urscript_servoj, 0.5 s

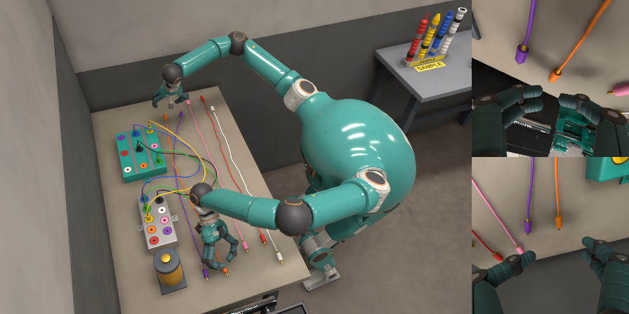R joints 139 91 -103 90 85 -95 35, 558 -493 84, 5 -41 -91, 98 -15 13, 68, tips 0 -29 130, 12 57 147, -12 56 147. L joints 143 48 -114 84 -80 104 -95, 561 241 42, -8 65 -75, -88 -40 -25, 21, tips 0 20 129, 12 -18 131, -12 -17 130. Torso joints 294. Base. Camera 708 741 1162, -22 -61 -76, -94 33 0
servoj([2.4346, 1.5917, -1.8013, 1.5655, 1.4765, -1.6557, 0.6055]) # right
rq_move(117) # right
set_thumb([0.000, -0.029, 0.130]) # right
set_index([0.012, 0.057, 0.147]) # right
set_middle([-0.012, 0.056, 0.147]) # right
servoj([2.4999, 0.8402, -1.9938, 1.4738, -1.4042, 1.8226, -1.6518]) # left
rq_move(213) # left
set_thumb([0.000, 0.020, 0.129]) # left
set_index([0.012, -0.018, 0.131]) # left
set_middle([-0.012, -0.017, 0.130]) # left
set_torso([0.294])
set_base([0.000, 0.000, 0.0000])

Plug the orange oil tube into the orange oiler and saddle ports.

servoj([2.3140, 1.3301, -1.8907, 1.4710, 1.2295, -1.7530, 0.9305]) # right
rq_move(138) # right
set_thumb([0.000, -0.041, 0.141]) # right
set_index([0.012, 0.033, 0.133]) # right
set_middle([-0.012, 0.032, 0.131]) # right
servoj([2.5009, 0.8411, -1.9934, 1.4751, -1.4038, 1.8231, -1.6513]) # left
set_index([0.012, -0.019, 0.130]) # left
set_middle([-0.012, -0.018, 0.130]) # left
